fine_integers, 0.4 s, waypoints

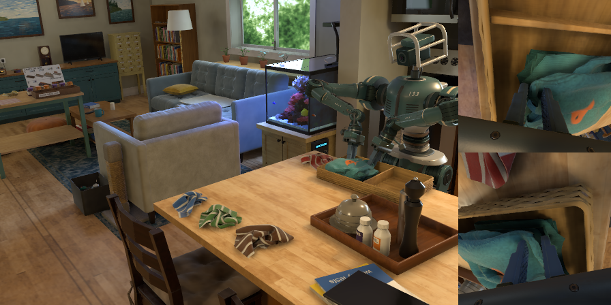R 390 -70 60, 41 20 -89, -91 0 -42, 20. L 371 37 61, 39 -23 -89, 91 0 40, 20. Base. Camera 2038 1264 843, -54 -77 -33, -81 59 -5
39033,-7017,6033,-19413,18554,-2241,1976,37129,3666,6120,19429,18489,1819,2029,0,0,0

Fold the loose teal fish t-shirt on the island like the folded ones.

39051,-7019,5827,-19407,18551,-2245,1175,37157,3692,5825,19360,18436,1814,1230,3,1,-1
